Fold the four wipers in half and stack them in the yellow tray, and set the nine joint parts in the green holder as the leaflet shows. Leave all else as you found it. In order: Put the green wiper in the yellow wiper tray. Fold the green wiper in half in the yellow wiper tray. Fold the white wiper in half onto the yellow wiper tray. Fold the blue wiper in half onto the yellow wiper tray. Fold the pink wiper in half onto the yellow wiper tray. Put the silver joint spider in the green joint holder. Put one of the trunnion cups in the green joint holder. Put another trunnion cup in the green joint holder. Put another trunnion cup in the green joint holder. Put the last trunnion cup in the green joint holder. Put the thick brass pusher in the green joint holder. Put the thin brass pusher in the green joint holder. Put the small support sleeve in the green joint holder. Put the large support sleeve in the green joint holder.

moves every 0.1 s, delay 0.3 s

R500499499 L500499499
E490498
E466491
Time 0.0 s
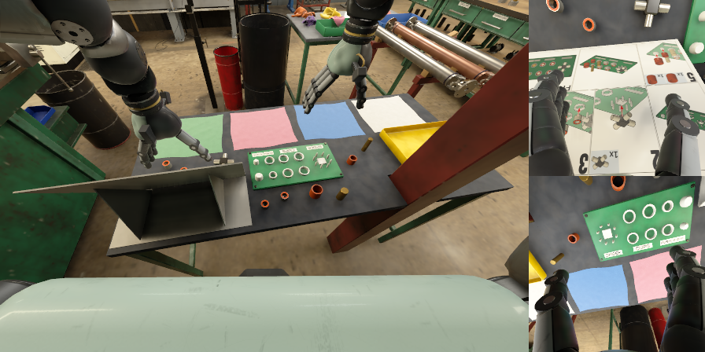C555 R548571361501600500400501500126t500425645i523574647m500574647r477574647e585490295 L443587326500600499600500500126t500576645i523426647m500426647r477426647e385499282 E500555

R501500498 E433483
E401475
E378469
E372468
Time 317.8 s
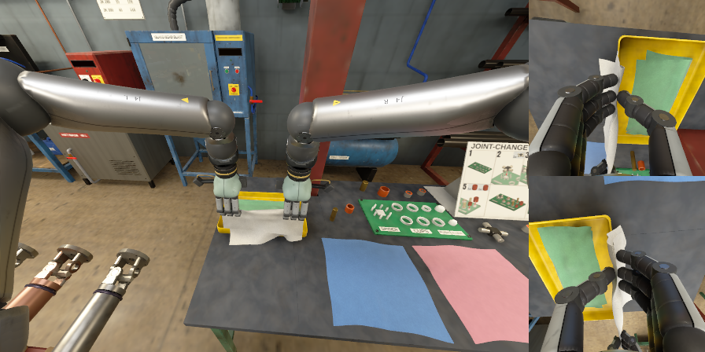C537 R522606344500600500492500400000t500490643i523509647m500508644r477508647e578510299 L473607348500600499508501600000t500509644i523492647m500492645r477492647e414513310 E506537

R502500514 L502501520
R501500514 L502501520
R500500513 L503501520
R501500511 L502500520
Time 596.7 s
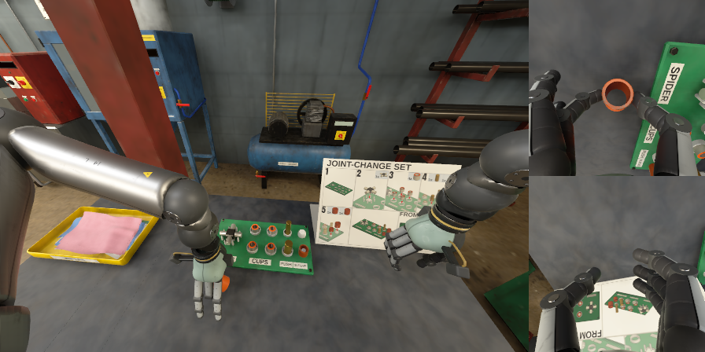C537 R589606305501600500403501523042t500470645i523529647m500529646r477529647e635523251 L467630303495600499511502599033t500527644i523422645m500476646r477422645e405527314 E506537

L502501498502501516500e558487506
L502502498501501515500e560485500
L502502499501500515500e559486495
L501501499501500515500e557490492
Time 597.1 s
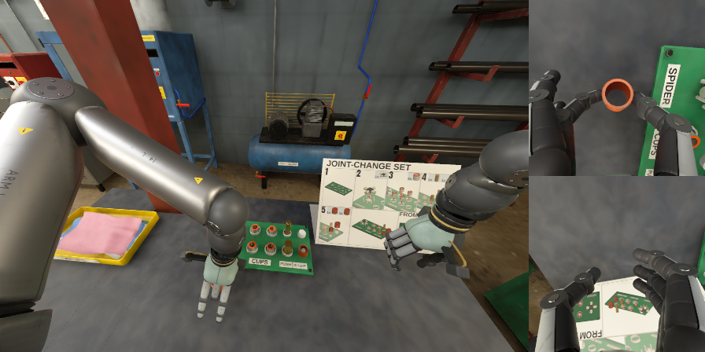C537 R588607305500600500403500523042t500470645i523529647m500529646r477529647e635523251 L467630303472596501511502599033t500527644i523422645m500476646r477422645e431519318 E506537

L501502499501500516500
L501502499501500515500e552503491
L501503498501501514500e552502486
L500501498502501512500
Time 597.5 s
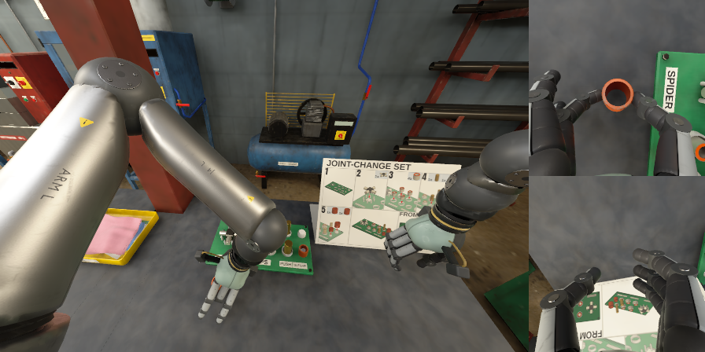C537 R588607305500600500403500523042t500470645i523529647m500529646r477529647e635523251 L468631303450586503511503599033t500527644i523422645m500476646r477422645e455516316 E506537

L500501498501500509500
hold
L499500500
hold
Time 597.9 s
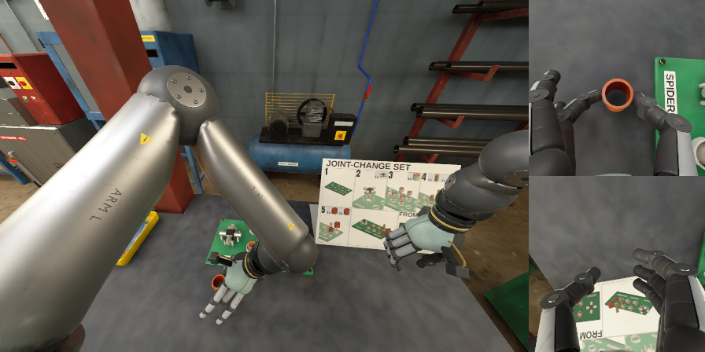C537 R588607305500600500403500523042t500470645i523529647m500529646r477529647e634523251 L468632303435576505510503599033t500527644i523422645m500476646r477422645e472518311 E506537

hold
hold
hold
hold
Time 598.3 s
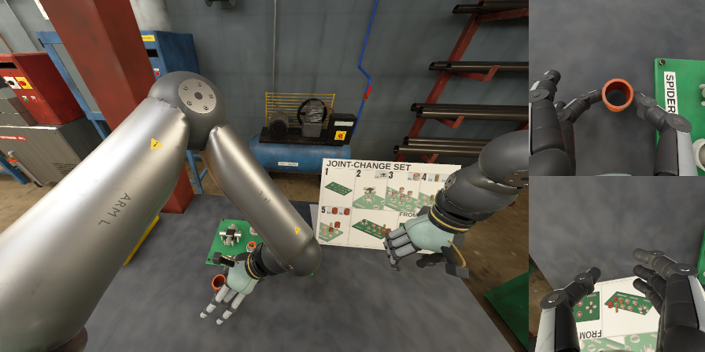C537 R588607305500600500403500523042t500470645i523529647m500529646r477529647e635523251 L468632303434575504510503599033t500527644i523422645m500476646r477422645e473518311 E506537

L498499499
hold
hold
hold
L499501499
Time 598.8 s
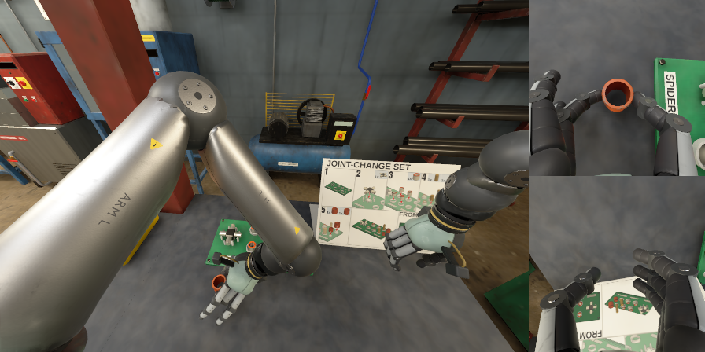C537 R588607305500600500403500523042t500470645i523529647m500529646r477529647e635523251 L468632303434575504510503599033t500527644i523422645m500476646r477422645e473518311 E506537

L499503499
L499504499
L499503499
L499502499
hold
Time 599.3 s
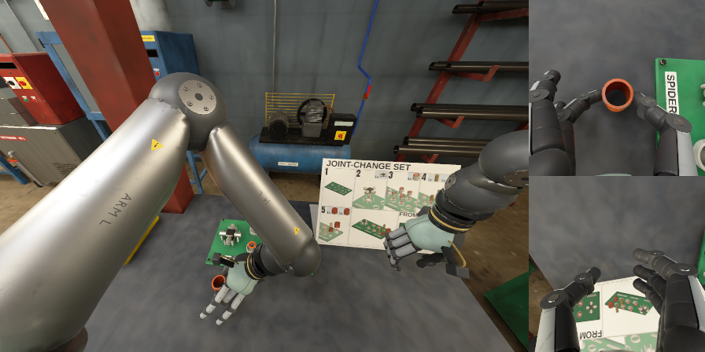C537 R588607305500600500403500523042t500470645i523529647m500529646r477529647e635523251 L468633303434575504510503599033t500527644i523422645m500476646r477422645e473519311 E506537

L499500499
L499500499
hold
hold
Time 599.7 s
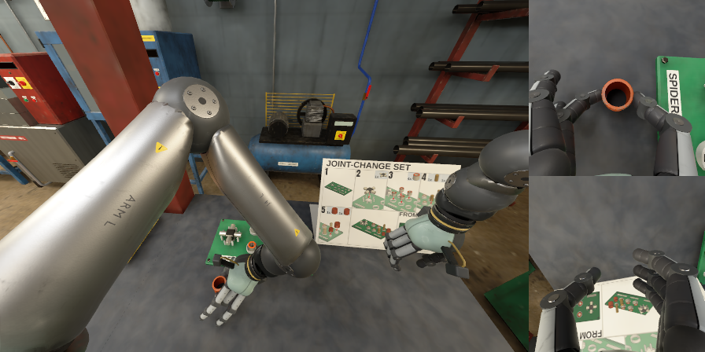C537 R588607305500600500403500523042t500470645i523529647m500529646r477529647e635523251 L468634303434575504510503599033t500526644i523422645m500476646r477422645e474520312 E506537

Lt500488497m500519495r500501500
Lt500502503i500501500m500504501r500502500
Lt500525507i500502501m500480506r500503501
Lt500542503i500503501m500465505r500503501
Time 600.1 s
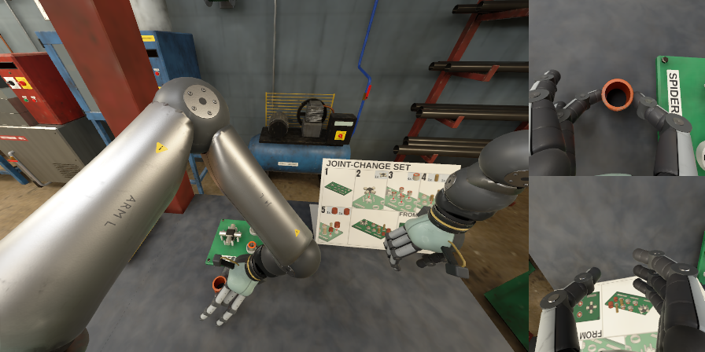C537 R588607305500600500403500523042t500470645i523529647m500529646r477529647e635523251 L468634303434575504510503599033t500526644i523422645m500476646r477422645e474520312 E506537

Lt500544498m500455499
Lm500471497
Lt500522493m500481494
Lt500522492m500491497
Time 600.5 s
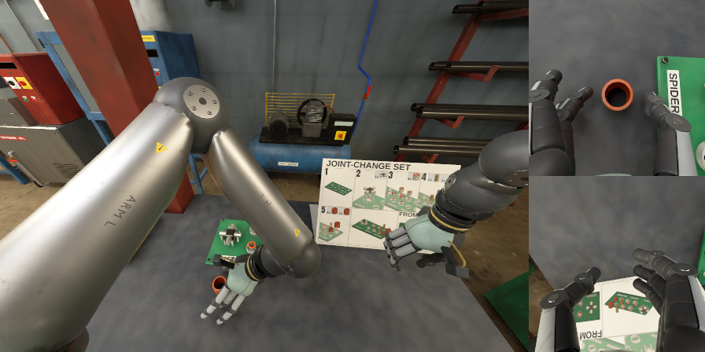C537 R588607305500600500403500523042t500470645i523529647m500529646r477529647e635523251 L468634303434575504510503599082t500552651i523425646m500452652r477425646e474520312 E506537

Lt500524490
L500499504501500499500t500514494i500504500m500501499r500504500
L499498504501500497500t500509495i500508500m500507500r500508500
L499497504501500493500t500505496i500510500m500510500r500510500
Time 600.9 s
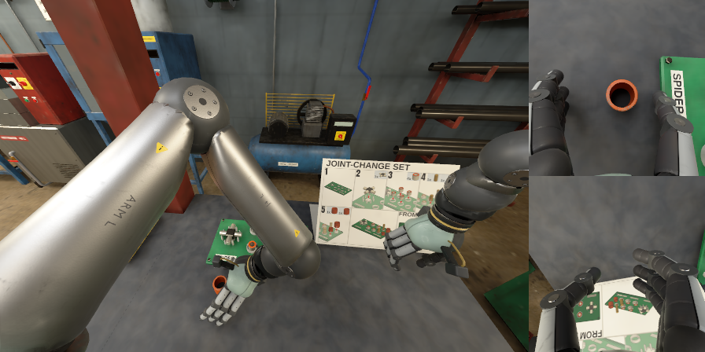C537 R588607306500600500403500523042t500470645i523529647m500529646r477529647e635523252 L468634302434575504510504599115t500559650i523426646m500427647r477426646e474520312 E506537

L498495503501500490500t500502497i500510500m500510500r500511500
L498495501500500489500t500499497i500510500m500510499r500511500
L498496500500500489500t500497498i500511500m500511499r500511500
L497498499499500489500t500495499i500511500m500511500r500511500
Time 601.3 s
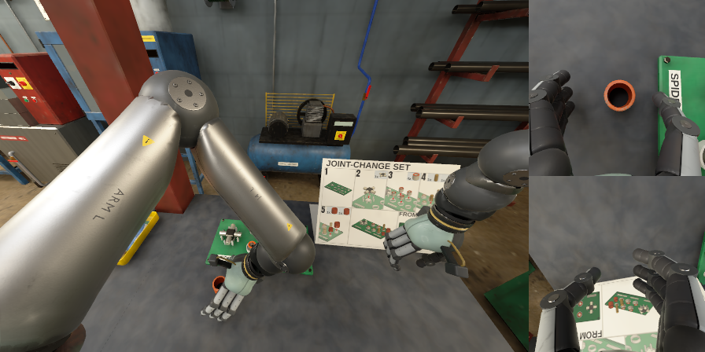C537 R588607306500600500403500523042t500470645i523529647m500529646r477529647e635523251 L467633303439579504510503599106t500558647i523435647m500435647r477435647e470518313 E506537

L497498500499500489500t500494500i500512500m500511500r500511500e469491501
L497498500500500489500t500494500i500512500m500511500r500511500
L497498500500500489500t500493500i500512500m500512500r500512500
L497499500499500489500t500492500i500512500m500512500r500512500
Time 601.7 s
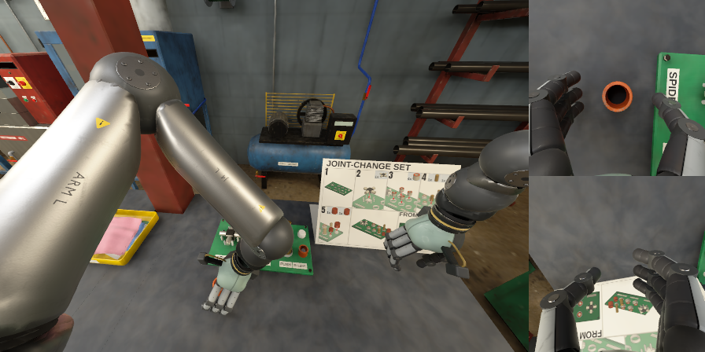C537 R588607305500600500403500523042t500470645i523529647m500529646r477529647e635523251 L467632303455589503511502599089t500556645i523450647m500450647r477450647e453512314 E506537

L497499501499499489500t500491500i500505500m500505500r500505500
L497499501499499489500t500491500i500505500m500505500r500505500
L497499500500500489500t500490500i500504500m500504500r500504500
L498499500500500489500t500491500
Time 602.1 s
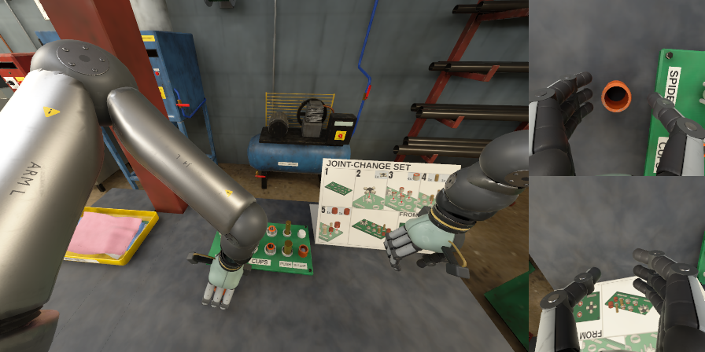C537 R588607305500600500403500523042t500470645i523529647m500529646r477529647e635523251 L467632303468595502511501599071t500550645i523462647m500462647r477462647e442511314 E506537

L498500499499500489500t500499500i500502500m500502500r500502500
L497501499499500489500t500494499i500505499m500505499r500505499e460513496
L497501499500500490500t500498500i500501500m500501500r500501500e461518497
L498501500500500492500t500497499i500501500m500501500r500501500e468517497
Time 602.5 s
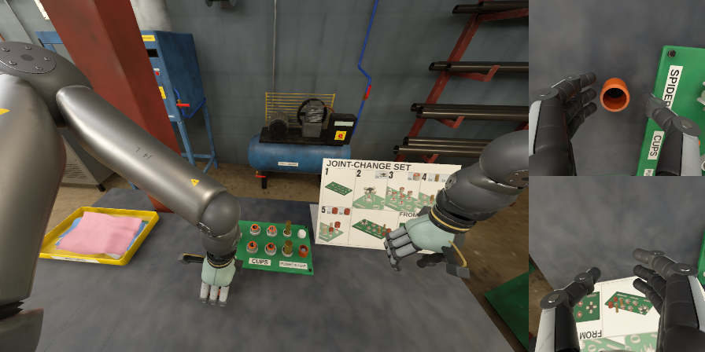C537 R588607305500600500403500523042t500470645i523529647m500529646r477529647e635523251 L467632303487599501511501599057t500540645i523466647m500466647r477466647e422512313 E506537

L498501499500500494500t500498500i500498500m500498500r500498500e475515497
L498501499m500499500
L499500500500500499500r500499500
hold
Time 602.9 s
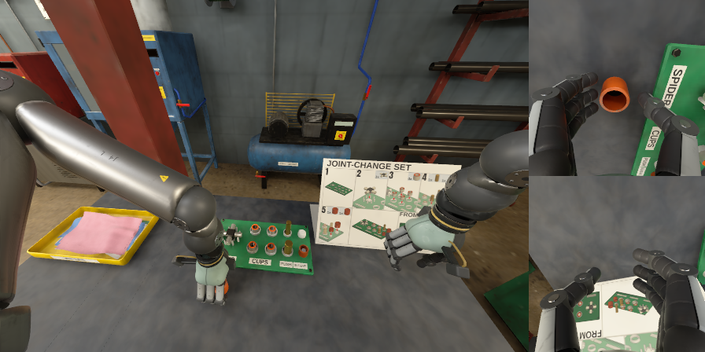C537 R589607305500600500403500523042t500470645i523529647m500529646r477529647e635523251 L467633303498600500511500599052t500537645i523467646m500467646r477467646e411517312 E506537

hold
hold
L500500498t500497500i500503500m500503500r500503500
L500501497t500493500i500507500m500507500r500507500
L500502497t500490500i500510500m500510500r500510500
